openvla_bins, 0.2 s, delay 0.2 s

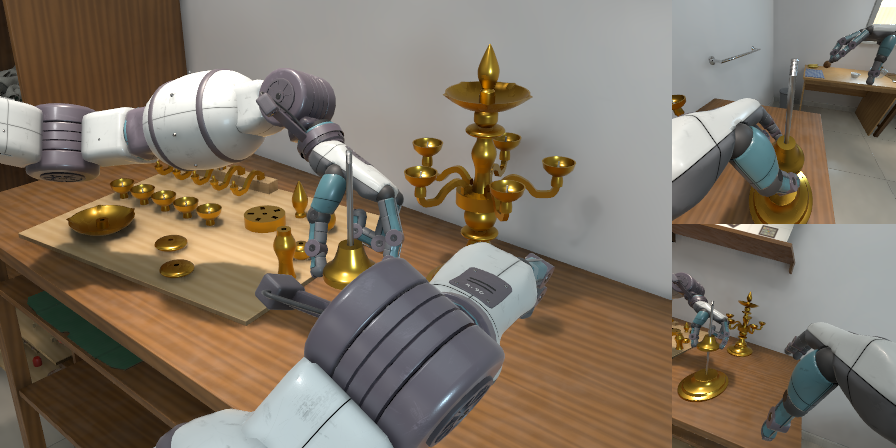R 106 108 675, 5 56 83, 64 -66 40, 119, tips 21 -14 152, 30 130 154, 6 130 155. L 20 54 1016, -13 98 -14, -94 -8 32, 41, tips 23 -16 153, 21 -100 154, 9 -56 78. Base. Camera 664, -3 -91 -42

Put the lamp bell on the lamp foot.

128 128 128 128 128 128 255 128 128 128 128 128 128 128 128 128 128 155 141 128 128 128 56 128 128 128 128 128 128 128 128 128 128 128 128
